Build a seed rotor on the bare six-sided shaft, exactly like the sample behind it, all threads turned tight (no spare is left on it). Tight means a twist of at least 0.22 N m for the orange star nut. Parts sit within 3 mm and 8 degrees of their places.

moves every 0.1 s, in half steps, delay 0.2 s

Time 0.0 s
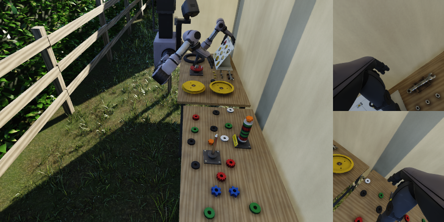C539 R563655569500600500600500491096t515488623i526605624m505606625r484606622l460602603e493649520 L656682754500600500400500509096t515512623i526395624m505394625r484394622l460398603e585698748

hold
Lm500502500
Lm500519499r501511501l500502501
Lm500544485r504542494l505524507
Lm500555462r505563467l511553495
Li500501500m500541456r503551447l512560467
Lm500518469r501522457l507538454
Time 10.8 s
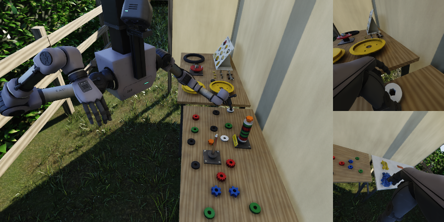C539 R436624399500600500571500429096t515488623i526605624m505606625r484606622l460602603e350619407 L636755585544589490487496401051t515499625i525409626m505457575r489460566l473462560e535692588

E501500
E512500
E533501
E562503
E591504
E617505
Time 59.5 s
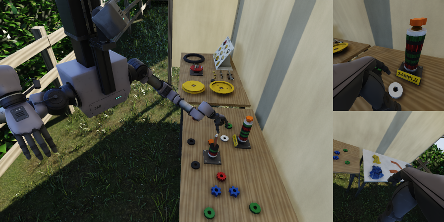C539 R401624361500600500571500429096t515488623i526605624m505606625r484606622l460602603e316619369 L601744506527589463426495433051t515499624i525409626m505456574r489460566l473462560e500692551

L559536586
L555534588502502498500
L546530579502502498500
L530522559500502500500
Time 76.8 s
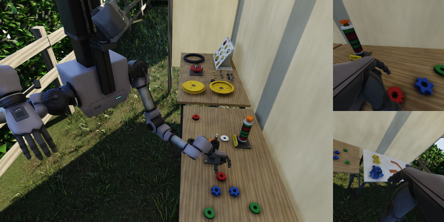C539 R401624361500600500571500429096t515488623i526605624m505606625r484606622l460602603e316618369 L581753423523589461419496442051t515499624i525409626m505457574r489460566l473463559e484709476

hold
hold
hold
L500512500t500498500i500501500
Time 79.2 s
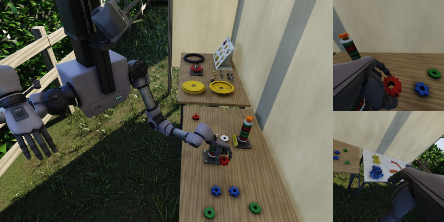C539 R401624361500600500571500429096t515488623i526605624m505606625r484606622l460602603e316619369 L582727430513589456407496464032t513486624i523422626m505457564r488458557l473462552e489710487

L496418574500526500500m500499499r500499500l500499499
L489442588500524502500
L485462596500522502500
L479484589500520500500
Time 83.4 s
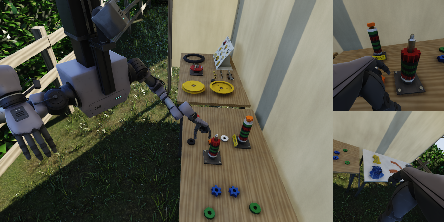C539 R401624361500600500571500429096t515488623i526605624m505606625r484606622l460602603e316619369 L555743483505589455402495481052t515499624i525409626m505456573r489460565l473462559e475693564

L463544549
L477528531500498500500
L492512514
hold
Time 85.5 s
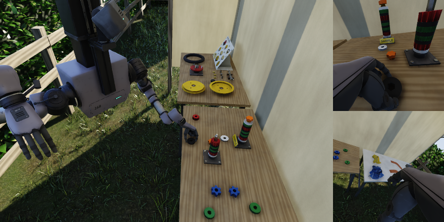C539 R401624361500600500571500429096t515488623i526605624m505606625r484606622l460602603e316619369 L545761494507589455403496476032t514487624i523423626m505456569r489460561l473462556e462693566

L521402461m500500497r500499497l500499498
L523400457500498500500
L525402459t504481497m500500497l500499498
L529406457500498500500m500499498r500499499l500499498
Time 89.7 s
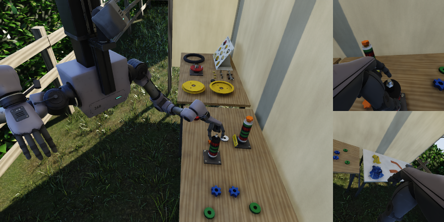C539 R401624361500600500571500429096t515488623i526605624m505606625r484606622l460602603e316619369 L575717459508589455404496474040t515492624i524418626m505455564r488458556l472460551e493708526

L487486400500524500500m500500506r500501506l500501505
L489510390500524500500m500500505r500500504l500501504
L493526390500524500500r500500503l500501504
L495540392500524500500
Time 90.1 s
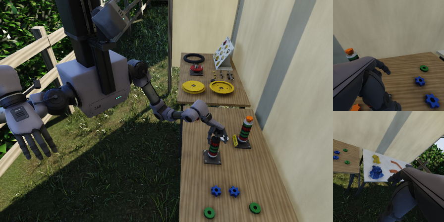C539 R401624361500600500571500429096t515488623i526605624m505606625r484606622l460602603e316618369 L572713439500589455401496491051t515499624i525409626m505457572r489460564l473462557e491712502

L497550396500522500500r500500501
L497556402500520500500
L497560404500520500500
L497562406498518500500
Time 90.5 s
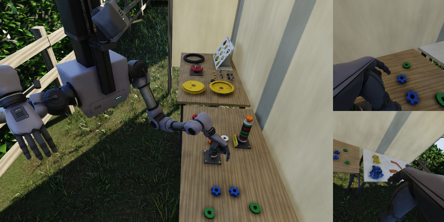C539 R401624361500600500571500429096t515488623i526605624m505606625r484606622l460602603e316618369 L571725414491589456401495510051t515499624i525409626m505457574r489460566l473462559e487710483

L493566408498518498500
L489568408498516498500
L483570409500516500500
L477568413500514500500
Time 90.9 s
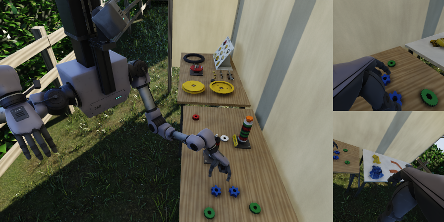C539 R401624361500600500571500429096t515488623i526605624m505606625r484606622l460602603e316618369 L568738394486589457403495523051t515499624i525409626m505457574r489460566l473462559e486705470

L471566415500512500500
L460560419498512500500
L456552427498510500500
L464538447500506500500
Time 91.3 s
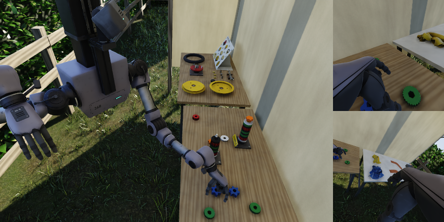C539 R401624361500600500571500429096t515488623i526605624m505606625r484606622l460602603e316618369 L561751376481589459406495533051t515499624i525409626m505457574r489460566l473462559e487699459

L477522467500504500500
L490510488
hold
L500502502
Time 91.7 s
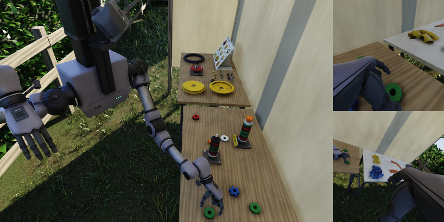C539 R401624361500600500571500429096t515488623i526605624m505606625r484606622l460602603e316619369 L557755369480589460407495536051t515499624i525409626m505457574r489460566l473462559e486695453

hold
L502502500t500498500i500501500
L500514502t500495500i500505500
L500526502t500491500i499508500
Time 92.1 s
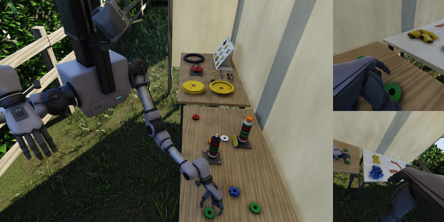C539 R401624361500600500571500429096t515488623i526605624m505606625r484606622l460602603e316619369 L557755369480589459407495536051t515499624i525409626m505457574r489460566l473462559e486695453

L500534502t500489500i499510500
L502534502t500489500i499510500
L500526500t500489500i499511500
L500518500t500503500i499507500
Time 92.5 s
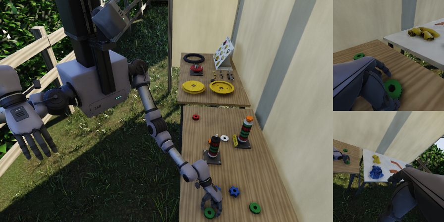C539 R401624361500600500571500429096t515488623i526605624m505606625r484606622l460602603e316619369 L557762370480589459407495536034t515487624i523420626m505457574r489460566l473462559e488693453

Lt500497500r500500499
Lt501488499i499511498m500500497r500500497l500500497
Lt501480498i499514497
Li499514497m500500497r500500497
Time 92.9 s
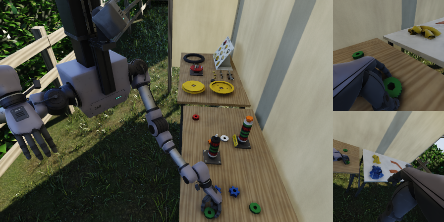C539 R402624361500600500571500429096t515488623i526605624m505606625r484606622l460602603e316619369 L557764370480589459407495535034t515489625i523423626m505457573r489460565l473462559e489692452

L500492500t501479497i498518497m500500497r500500497l500500498
L502482504i499518496m500500497l500500498
L507472518t503480497m500500497r500500497l500500498
L517468537500496500500m500500497l500499498
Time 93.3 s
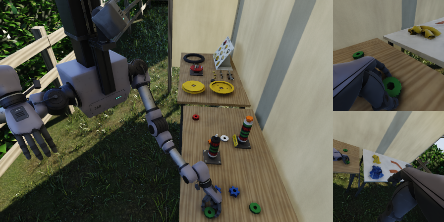C539 R401624361500600500571500429096t515488623i526605624m505606625r484606622l460602603e316619369 L557762370480589459407495535032t513486624i523423626m505457569r489460561l473462555e489693453

L526458561500494500500t504481497m500500497r500499497l500499498
L532448579500492500500
L529440589500492500500m500500497r500499498l500499498
L525436591500490500500
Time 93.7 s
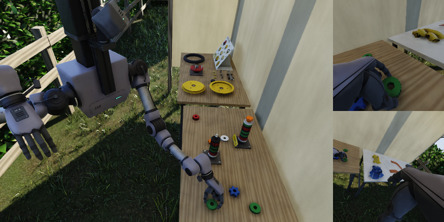C539 R401624361500600500571500429096t515488623i526605624m505606625r484606622l460602603e316619369 L563752384482589458405495531032t514487624i523423626m505457565r488459558l473461553e485701462

L519432589500490500500
L517432589500490500500t504481497m500499499r500499499l500499499
L513430590500490500500
L509430588500490502500
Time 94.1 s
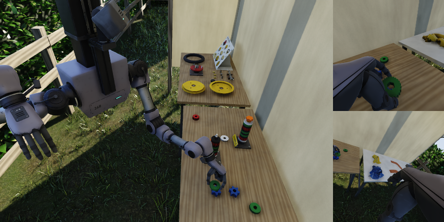C539 R401624361500600500571500429096t515488623i526605624m505606625r484606622l460602603e316619369 L567738403486589457403496524032t514487624i523423626m505456563r488458556l472460551e484708475

L505428588500488502500
L503430588500488500500
L503430592500488500500
L505436590502488502500
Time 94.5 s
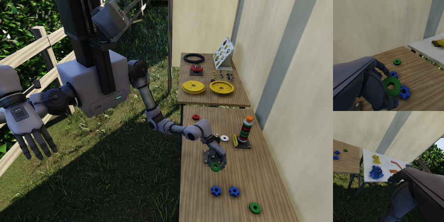C539 R401624361500600500571500429096t515488623i526605624m505606625r484606622l460602603e316619369 L567724419489589456401496516033t515487624i523423626m505456563r488458556l472460551e486712489

L507438592500488502500
L511442598500488500500
L517454605500488500500
L525464605500486502500
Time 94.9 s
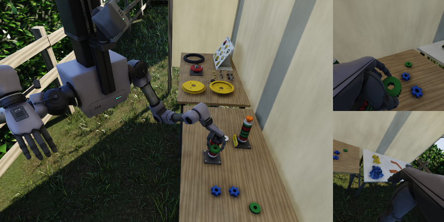C539 R401624361500600500571500429096t515488623i526605624m505606625r484606622l460602603e316619369 L569710442494589455400496506033t515487624i523423626m505456563r488458556l472460551e494710509

L529482593500488502500
L530498573500490500500
L521510545500494500500
L511514522500496500500
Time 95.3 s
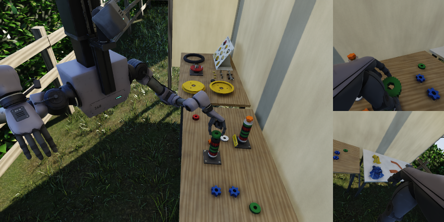C539 R402624361500600500571500429096t515488623i526605624m505606625r484606622l460602603e316619369 L574707458497589455400496499033t515487624i523423626m505456563r488458556l472460551e505695541

hold
hold
L502500500
hold
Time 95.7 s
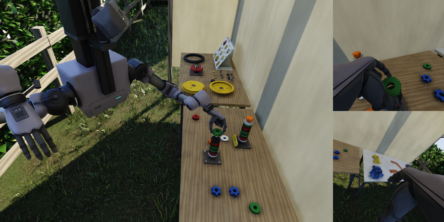C539 R401624361500600500571500429096t515488623i526605624m505606625r484606622l460602603e316619369 L576709461497589455400495497033t515487624i523423626m505456563r488458556l472460551e505692546

L500502500
L500508498500498500500
L500518494
L498524494500498500500
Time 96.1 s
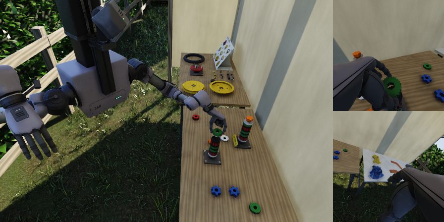C539 R402624361500600500571500429096t515488623i526605624m505606625r484606622l460602603e316619369 L576710461498589455400495496033t515487624i523423626m505456563r488458556l472460551e505693545

L500526498
L500532500
L500534500
L500530500
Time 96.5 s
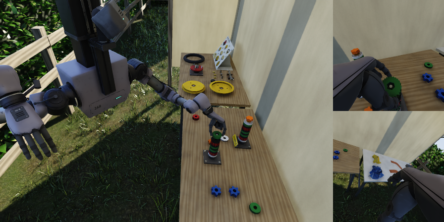C539 R401624361500600500571500429096t515488623i526605624m505606625r484606622l460602603e316618369 L576716460498589455400496496033t515487624i523423626m505456563r488458556l472460551e501698541

L500518500
L500510502
L500504500
hold
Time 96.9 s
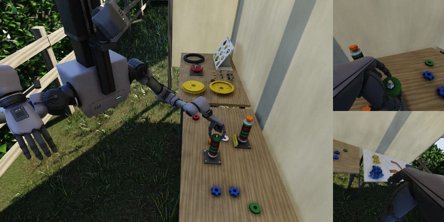C539 R401624361500600500571500429096t515488623i526605624m505606625r484606622l460602603e316619369 L576720460498589455400496496033t515487624i523423626m505456563r488458556l472460551e498700540

hold
L500500500t502485499i499514498r500499500
L500502500t501495500i500505500r500499500
L500500500t500501500i500499500r500501500
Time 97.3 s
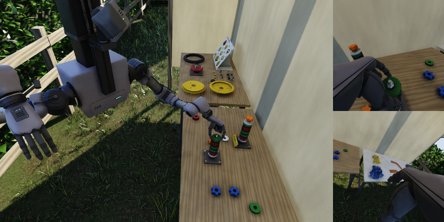C539 R401624361500600500571500429096t515488623i526605624m505606625r484606622l460602603e316619369 L576720460498589455400496496033t515487624i523423626m505456563r488458556l472460551e498700540

L500496500r500501500
L500490500t500501500i500499500
L500484504500498500500
L503488524500494500500t500503500i500498500
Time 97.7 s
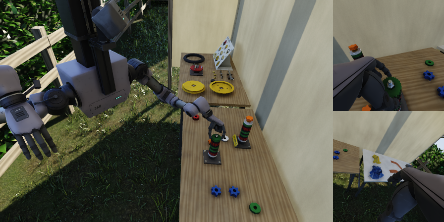C539 R401624361500600500571500429096t515488623i526605624m505606625r484606622l460602603e316619369 L576719460498589455400496496036t514489624i523421626m505456563r488458556l472460551e499700540

L509500546500488500500t500505500i500493500m500501503r500501503l500501502
L518520571500480500500t500508500i501490500m500500506r500501505l501502505
L528540581500476500500t501508500i501490500m500500507r500501505l501503506
L538558579500472500500t501505500m500500506r500501506l500502505
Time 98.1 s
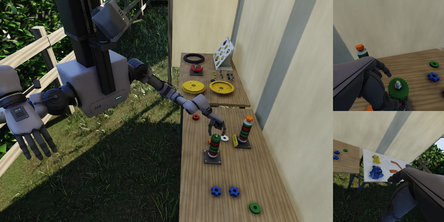C539 R402624361500600500571500429096t515488623i526605624m505606625r484606622l460602603e316619369 L579720471503589455401496485046t514496625i524413626m505456567r488459560l473461554e501691551

L544570571500470500500m500500505r500501505l500501504
L548578561500468500500m500500504
L552578556500468500500r500500502
L556580554500466500500
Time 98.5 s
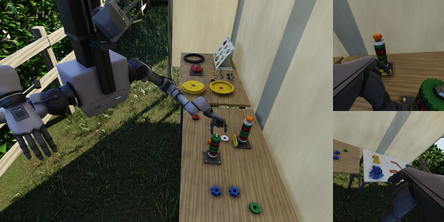C539 R401624361500600500571500429096t515488623i526605624m505606625r484606622l460602603e316619369 L587733484511589456406495467052t515499624i525409626m505456573r489460565l473463559e499689555

L556576552500464498500
L554570552502466498500
L548562551502468500500
L535542541502476500500
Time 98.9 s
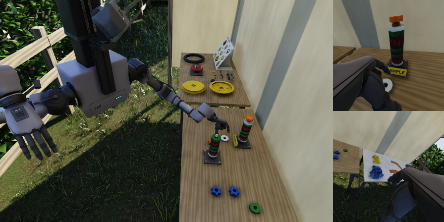C539 R401624361500600500571500429096t515488623i526605624m505606625r484606622l460602603e316619369 L601751498522589460418495443052t515499624i525409626m505456574r489460566l473463559e497698544

L521526525500484498500
L512512512500492498500
L504504502500496500500
hold
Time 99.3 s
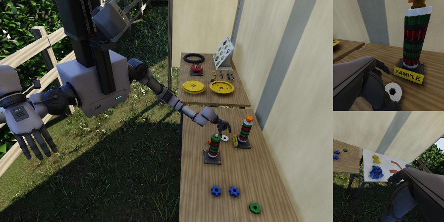C539 R401624361500600500571500429096t515488623i526605624m505606625r484606622l460602603e316619369 L605755503526589463424495435052t515499624i525409626m505456574r489460566l473463559e499700539

L500500498
hold
hold
L500514500t500497500i500502500
L500528500t500493500i500506500
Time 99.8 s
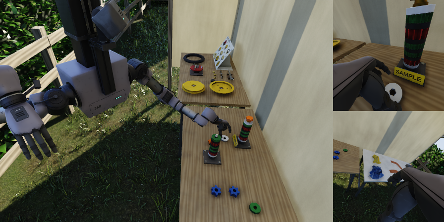C539 R401624361500600500571500429096t515488623i526605624m505606625r484606622l460602603e316619369 L605755502526589463425495435052t515499624i525409626m505456574r489460566l473463559e499700539

L498538500t500490500i499509500
L498538500t500489500i499510500
L500530500t500489500i499511500
L500518498t500490500i499511500
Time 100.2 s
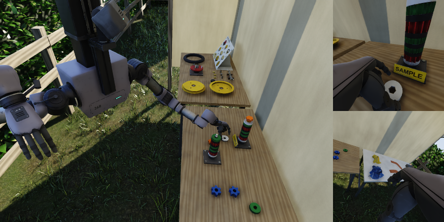C539 R401624361500600500571500429096t515488623i526605624m505606625r484606622l460602603e316619369 L605762502526589463424495435038t515490625i524417626m505456574r489460566l473463559e498703535

L500508500t499500500i500503500
Lt500493499i499509498m500500498r500500498l500499499
L498506500t501486498i499515497m500500497r500500497l500500497
L498502500t501483498i499516497m500500497
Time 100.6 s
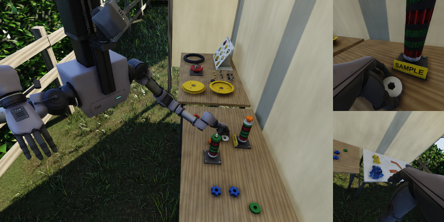C539 R402624361500600500571500429096t515488623i526605624m505606625r484606622l460602603e316619369 L605764502527589463424495435034t515488625i523421626m505456574r489460566l473463559e498703533

L498490500t501480497i498518497m500500497r500500497l500500498
L496474498t501480497m500500497r500500497l500500498
L486446486500504500500m500500497l500500498
L475426471500510500500t504481497m500500497r500500497l500500498
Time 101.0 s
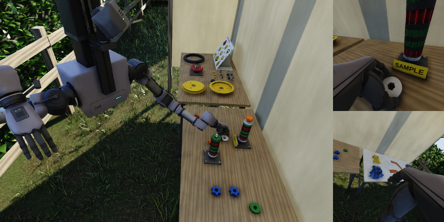C539 R401624361500600500571500429096t515488623i526605624m505606625r484606622l460602603e316619369 L605763502526589463425495435032t514487624i523422626m505456570r489460562l473462556e498703535

L467414457500516500500
L464414447500518500500m500500497r500499497l500499498
L464408443500522500500
L468408445500524502500i498519496m500500497r500499498l500499498
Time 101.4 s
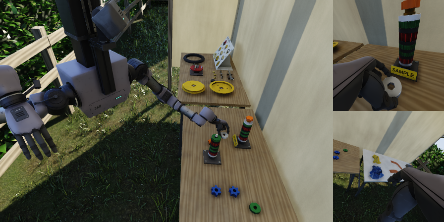C539 R401624361500600500571500429096t515488623i526605624m505606625r484606622l460602603e316619369 L599747495524589461420496441032t514486624i523422626m505456567r489460559l473462554e497699543

L472404445500526502500
L474402445500528500500
L474402443500532500500m500499499r500498499l500499499
L472406443500534502500
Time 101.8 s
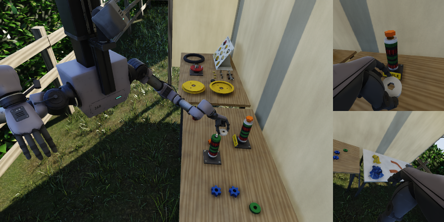C539 R401624361500600500571500429096t515488623i526605624m505606625r484606622l460602603e316619369 L592726482516589458410496457032t514486624i523422626m505456563r488459556l473461552e502692549

L464416437500536502500
L456434435500536500500
L450462434498534500500
L452488443498530500500
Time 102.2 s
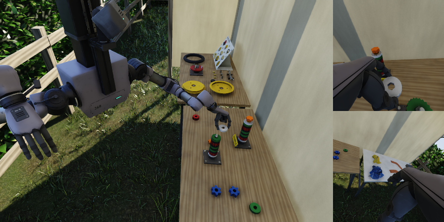C539 R402624361500600500571500429096t515488623i526605624m505606625r484606622l460602603e316619369 L585710471506589456403496477033t514486624i523422626m505455563r488457556l472460551e508686551

L465508461500522502500
L482516483500512502500
L496512496
L500506500
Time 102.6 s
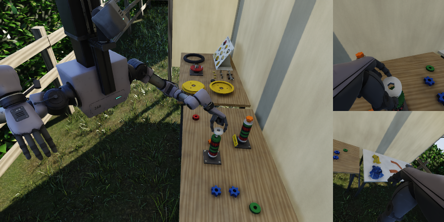C539 R401624361500600500571500429096t515488623i526605624m505606625r484606622l460602603e316618369 L576708461497589455400495497033t514486624i523422626m505455563r488457556l472460551e505692545

hold
hold
L500508498
L500518496
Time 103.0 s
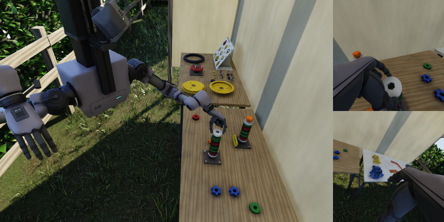C539 R401624361500600500571500429096t515488623i526605624m505606625r484606622l460602603e316619369 L576709461497589455400495497033t514486624i523422626m505455563r488457556l472460551e505693545

L498526496
L500526500
L500522502
L500516500
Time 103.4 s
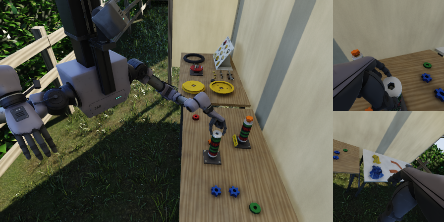C539 R401624361500600500571500429096t515488623i526605624m505606625r484606622l460602603e316619369 L576714460497589455400495497033t514486624i523422626m505455563r488457556l472460551e502696543

L500510500
hold
Lt504481497l500499500
hold
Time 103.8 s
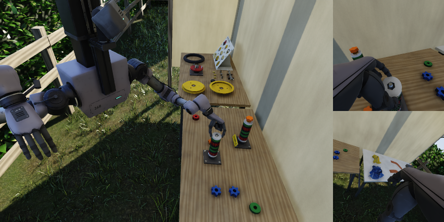C539 R401624361500600500571500429096t515488623i526605624m505606625r484606622l460602603e316619369 L576716460497589455400495497033t515486624i523422626m505455563r488457556l472460551e501697542

L500500500t503486499i499514498
Lt500495500i499505500
L500502500t499500500i500499500l500501500
L500500500t499500500
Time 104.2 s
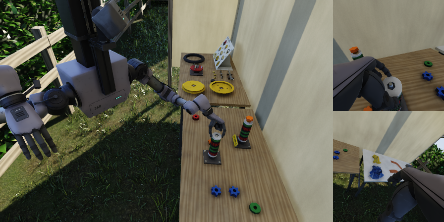C539 R401624361500600500571500429096t515488623i526605624m505606625r484606622l460602603e316619369 L576716461497589455400495497033t515487624i523422626m505455563r488457556l472460551e501697542

L500498500t500501500i500499500
L500490500
L502484502502502500500t500502500i500498500
L505486518506508498500
